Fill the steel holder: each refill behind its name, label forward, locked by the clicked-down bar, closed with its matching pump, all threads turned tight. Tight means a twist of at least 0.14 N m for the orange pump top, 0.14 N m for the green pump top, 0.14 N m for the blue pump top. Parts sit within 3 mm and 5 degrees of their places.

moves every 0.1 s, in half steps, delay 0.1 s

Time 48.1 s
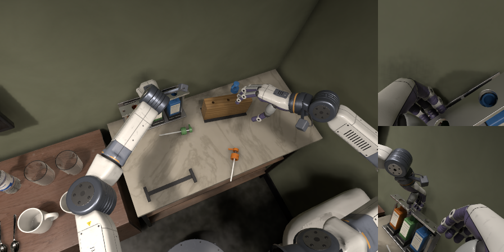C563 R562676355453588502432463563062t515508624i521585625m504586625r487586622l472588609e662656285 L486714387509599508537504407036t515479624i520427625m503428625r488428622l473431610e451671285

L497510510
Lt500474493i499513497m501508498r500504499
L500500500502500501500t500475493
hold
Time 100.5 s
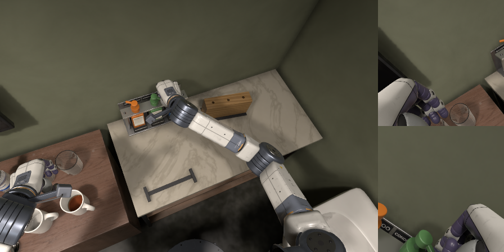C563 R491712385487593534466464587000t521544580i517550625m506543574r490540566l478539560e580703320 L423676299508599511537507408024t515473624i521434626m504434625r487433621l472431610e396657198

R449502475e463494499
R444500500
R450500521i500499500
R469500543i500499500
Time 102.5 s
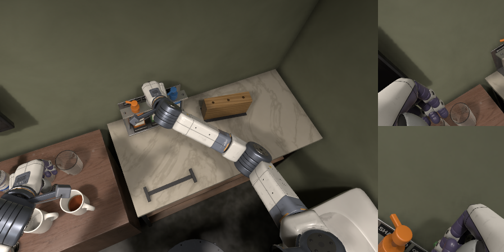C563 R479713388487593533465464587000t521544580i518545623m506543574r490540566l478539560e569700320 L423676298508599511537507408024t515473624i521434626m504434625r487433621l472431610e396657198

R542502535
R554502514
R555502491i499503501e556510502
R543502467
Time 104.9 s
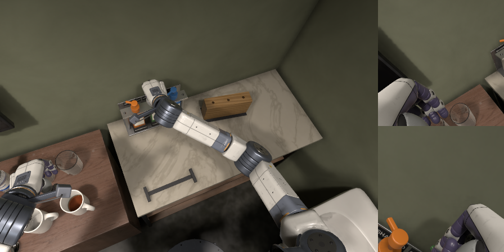C563 R480709387487593534466464587000t521544580i517548624m506543574r490540566l478539560e569699320 L423676298508599511537507408024t515473624i521434626m504434625r487433621l472431610e396657198

R609488511i500502501
R621494513i500501500
R601504511i500499500
R560520507i500499500
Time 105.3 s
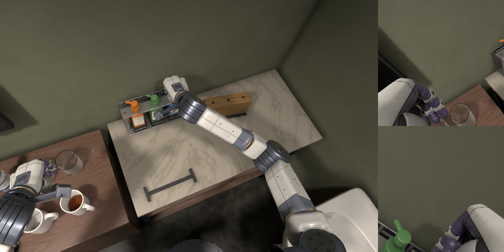C563 R501706389487593534466463587000t521544580i517549625m506543574r490540566l478539560e585700322 L423676299508599511537507408024t515473624i521434626m504434625r487433621l472431610e396657198

R524530503i500499500
R506526500
R494518500
R481508501
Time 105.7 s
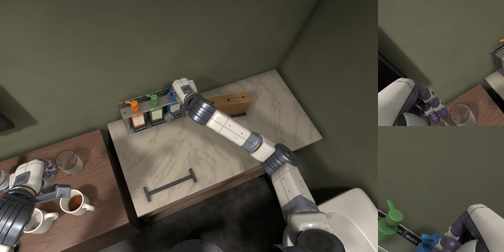C563 R506711389487593534466464587000t521544580i517548624m506543574r490540566l478539560e593702320 L423676298508599511537507408024t515473624i521434626m504434625r487433621l472431610e396657198

R466502509
R458500521e461484513
R464500537
R483500551i500502501
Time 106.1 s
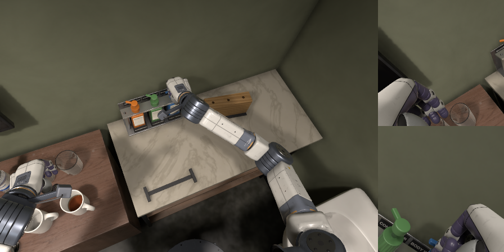C563 R500712392487593534466464587000t521544580i517546624m506543574r490540566l478539560e588702321 L423676298508599511537507408024t515473624i521434626m504434625r487433621l472431610e396657198

R509502553
R533500545
R548502527i499503501
R555502504
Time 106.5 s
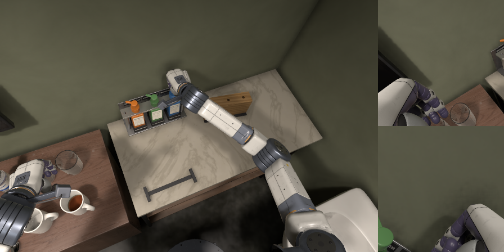C563 R503712402487593533466464587000t521544580i518547624m506543574r490540566l478539560e587698323 L423676298508599511537507408024t515473624i521434626m504434625r487433621l472431610e396657198

R550502479i499503501
R535502458
R511502447
R489502447i500498499
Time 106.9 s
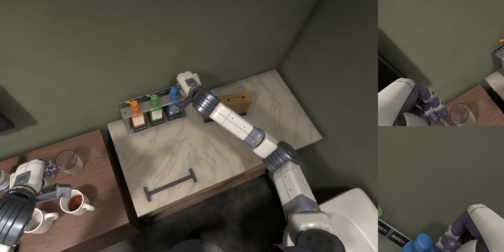C563 R511712397487593534466464587000t521544580i517551626m506543574r490540566l478539560e594700321 L423676299508599511537507408024t515473624i521434626m504434625r487433621l472431610e396657198

R466500459i500497499
R449500476
R444500500i499500500e453490511
R449500525i500499500
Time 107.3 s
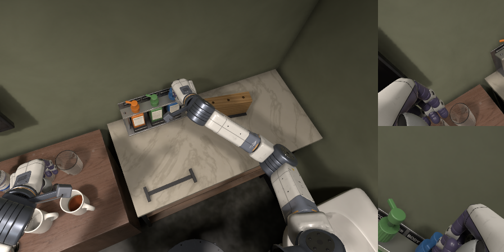C563 R504712390487593534466464587000t521544580i517549625m506543574r490540566l478539560e592703319 L423676298508599511537507408024t515473624i521434626m504434625r487433621l472431610e396657198

R469500543i500499500
R490502553i500498499
R518502553i500501500
R538500542i500501501
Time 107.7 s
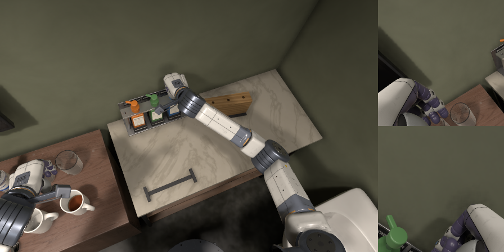C563 R499712398487593533465464587000t521544580i518544623m506543574r490540566l478539560e584700322 L423676298508599511537507408024t515473624i521434626m504434625r487433621l472431610e396657198

R553502520i499504502
R556502496
R548502472
R530500455i500501500
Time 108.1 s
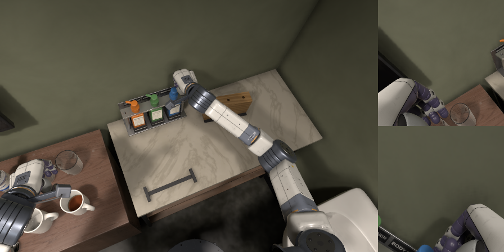C563 R508713401487593534466464587000t521544580i517549625m506543574r490540566l478539560e590699322 L423676299508599511537507408024t515473624i521434626m504434625r487433621l472431610e396657198

R503502447i500499500
R480502448
R459500463
R446502484e460496507
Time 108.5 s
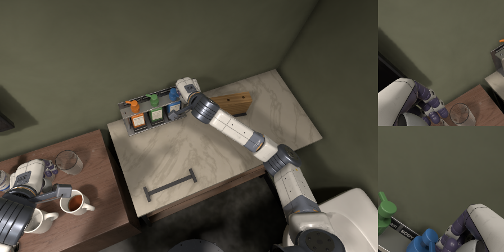C563 R508713391487593534466464587000t521544580i517550625m506543574r490540566l478539560e595703319 L423676298508599511537507408024t515473624i521434626m504434625r487433621l472431610e396657198

R445502509
R455500533i500498499
R474500546i500499500
R499500554i500499500
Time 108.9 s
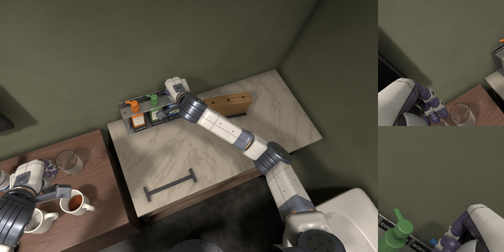C563 R499713394487593533465464587000t521544580i518545623m506543574r490540566l478539560e587701321 L423676298508599511537507408024t515473624i521434626m504434625r487433621l472431610e396657198

R526500547
R544500536i499503501
R555502512i499503501
R556502487i499503501
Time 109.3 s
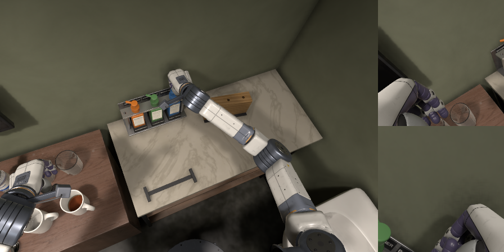C563 R505713402487593534466464587000t521544580i518546624m506543574r490540566l478539560e589699322 L423676298508599511537507408024t515473624i521434626m504434625r487433621l472431610e396657198

R541502466i499503501
R523502450i499502501
R499502448
R480502454e499506496
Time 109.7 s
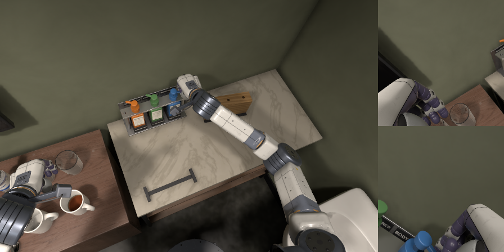C563 R511713395487593534466464587000t521544580i517550625m506543574r490540566l478539560e595702320 L423676299508599511537507408024t515473624i521434626m504434625r487433621l472431610e396657198

R470502468
R470500483i500499499
R481494492i500499499
R496480499
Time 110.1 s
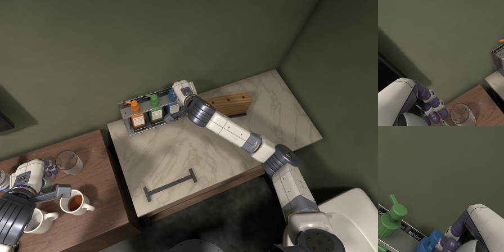C563 R506714389487593534466464587000t521544580i517547624m506543574r490540566l478539560e594703319 L423676298508599511537507408024t515473624i521434626m504434625r487433621l472431610e396657198

R506470500
R506464502
R502474501i500502501
hold
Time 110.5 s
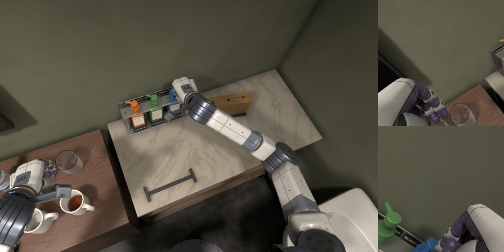C563 R506708389487593534466464587000t521544580i518546624m506543574r490540566l478539560e593701320 L423676298508599511537507408024t515473624i521434626m504434625r487433621l472431610e396657198

R500498500
hold
hold
Rt500500502i499503501m500500501
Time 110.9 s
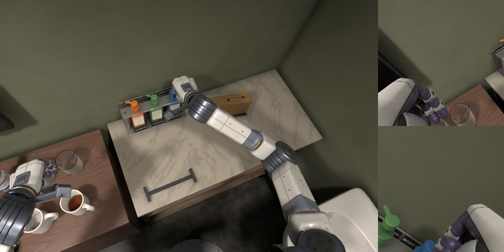C563 R506707389487593534466464587000t521544580i518548625m506543574r490540566l478539560e593700321 L423676298508599511537507408024t515473624i521434626m504434625r487433621l472431610e396657198

Rt499498518i499517504m500501512
Rt496481538i501535504m499514534
Rt495458541i502548500m500544548l501500500
Rt495447526i505541497m501558539
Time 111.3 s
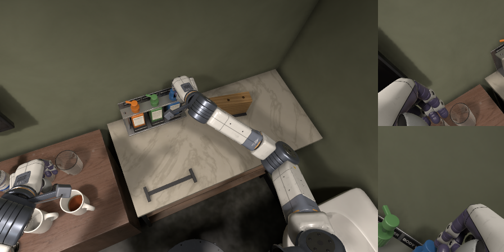C563 R506707389487593534466464587007t519537607i517570629m505548597r490540566l478539560e593700321 L423676298508599511537507408024t515473624i521434626m504434625r487433621l472431610e396657198

Rt497461508i506527495m502548518
Rt499479498i505512497m501527502
Ri503506498
hold
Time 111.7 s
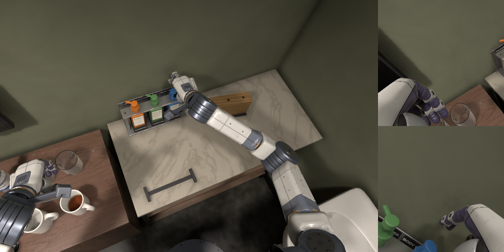C563 R506707389487593534466464587096t515489623i523603625m506605626r490540566l478539560e593700321 L423676298508599511537507408024t515473624i521434626m504434625r487433621l472431610e396657198

hold
hold
R499498502499496498500t500514501i500492500m500491500
R499498502499494498500t500516501i500490500m500488500
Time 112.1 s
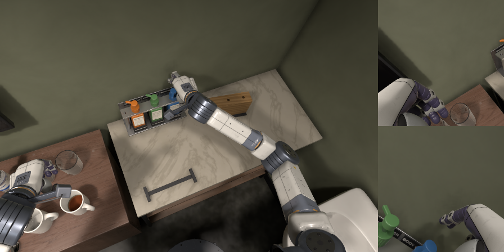C563 R506707389487593534465464587096t515488623i524603625m506606625r490540566l478539560e593700321 L423676298508599511537507408024t515473624i521434626m504434625r487433621l472431610e396657198

R499496504497488497500t500515501i500490500m500488500
R498498506495482496500t500512500i500490499m500488500
R497494510493478496500t500514500i500489500m500488500
R497496510493476494500t500512500i500488500m500488500
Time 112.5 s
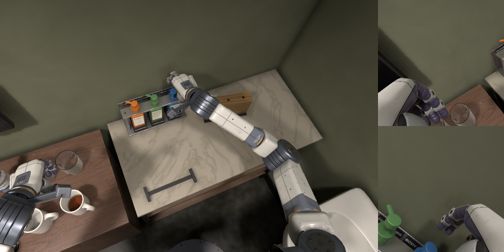C563 R506707390486594530456467584067t515507625i524589625m506590625r490540566l478539560e594699322 L423676298508599511537507408024t515473624i521434626m504434625r487433621l472431610e396657198

R497494510493476494500t500504500i500489500m500488500
R497496510493474494500t500502500i500495500m500495500
R497494510493474494500t500502500i500496500m500495500
R497494510492474493500t500504500m500499500
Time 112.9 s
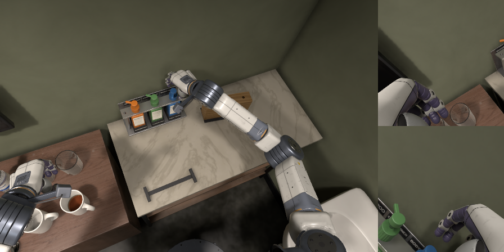C563 R505706392486596523441473576047t515515625i524577625m506578625r490540566l478539560e594694324 L423676298508599511537507408024t515473624i521434626m504434625r487433621l472431610e396657198

R496496507492476493500t500502500m500498500
R496496507492476493500t500505499i500497499m500497499
R495496509493474494500t499500500i501500500m500499500
R497494510493474494500i500501500
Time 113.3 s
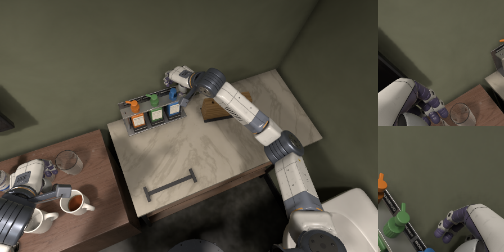C563 R504705393487598515428480566040t515520624i524575625m506575625r490540566l478539560e593690326 L423676298508599511537507408024t515473624i521434626m504434625r487433621l472431610e396657198

R497494510493474494500t500498500i500501500
R495496509493476494500t500499500
R495502509493478496500
R498512508493480496500
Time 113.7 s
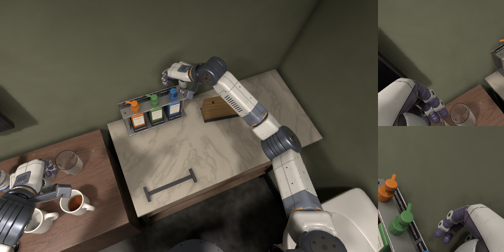C563 R504704395489599509416486553042t515518624i524575625m506576625r490540566l478539560e589686328 L423676298508599511537507408024t515473624i521434626m504434625r487433621l472431610e396657198

R499534504497488497500
R499556502499494498500
R500570500
R500564500
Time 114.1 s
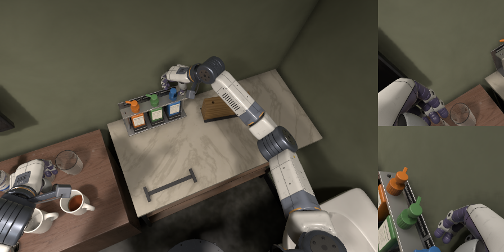C563 R503712395491599505412490547042t515518624i524575625m506576625r490540566l478539560e586686328 L423676298508599511537507408024t515473624i521434626m504434625r487433621l472431610e396657198

R500548500
R500528500
R500514500
hold
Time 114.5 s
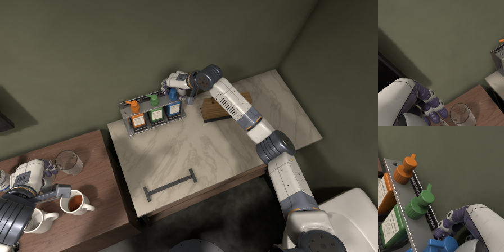C563 R503720395491599505412489547042t515518624i524575625m506576625r490540566l478539560e586690327 L423676298508599511537507408024t515473624i521434626m504434625r487433621l472431610e396657198

hold
hold
Rt500505500i500496500m500495500
hold
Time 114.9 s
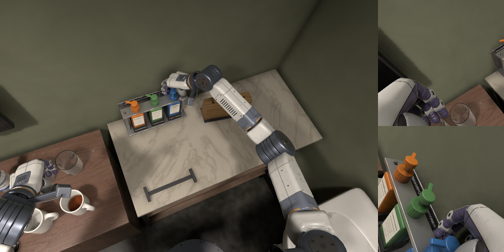C563 R503721395491599505412489547042t515518624i524575625m506575625r490540566l478539560e586691326 L423676298508599511537507408024t515473624i521434626m504434625r487433621l472431610e396657198

Rt500505500m500495500
Rt500504500i500496501m500495500
Rt500504500m500495500
Rt500504500i500496500m500495500
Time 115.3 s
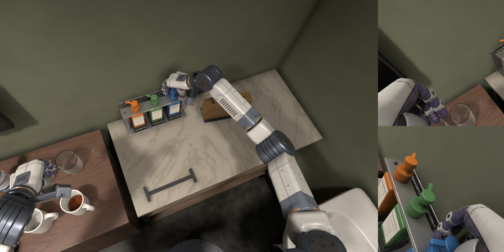C563 R503721395491599505412489547031t515524624i524570626m506569626r490540566l478539560e586691326 L423676298508599511537507408024t515473624i521434626m504434625r487433621l472431610e396657198

Rt500499500i500494500m500500499
Ri500493500
Rt500505499i500498500m500496499
Rt501516496i499496498m500492498r500500498l501501498
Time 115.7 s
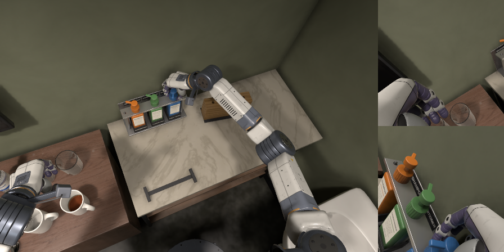C563 R503721395491599505412489547030t515522625i524566626m506569625r490540566l478539560e586691326 L423676298508599511537507408024t515473624i521434626m504434625r487433621l472431610e396657198

Rt502517496i499496498m500492498r500500497
Rt502518496i499493498m500491497l501501497
R500500500500506500500i499492498m500490497r500500497
R500500500500516500500t501517496r500500497l501500498e510498501
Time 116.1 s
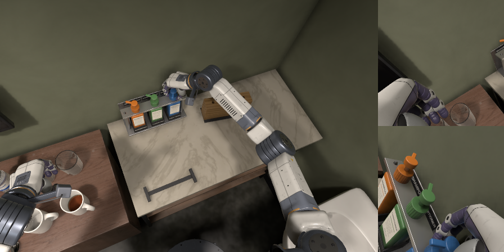C563 R503721395491599505412489547027t515526624i524567625m506568625r490540563l479540557e586691326 L423676298508599511537507408024t515473624i521434626m504434625r487433621l472431610e396657198

R500500500500532500500l500500498
R500500500500546500500r500500497l500500498
R498500499500554500500
R498500501500558500500r500501497l500501498
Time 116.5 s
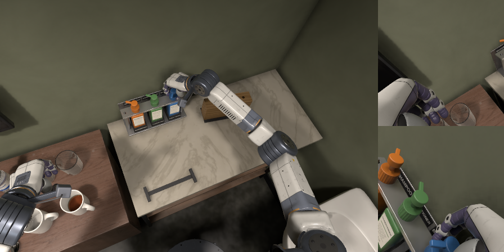C563 R503721395493599507426490566026t515526624i524566625m507568626r490540560l479540554e588691326 L423676298508599511537507408024t515473624i521434626m504434625r487433621l472431610e396657198

R496502501502560501500
R498500501502560501500t503518495m499489496r500501498l500501498
R498500501500558500500t505518495r500501498l500501498
R499502502500552500500t507521494i498492498m499487495
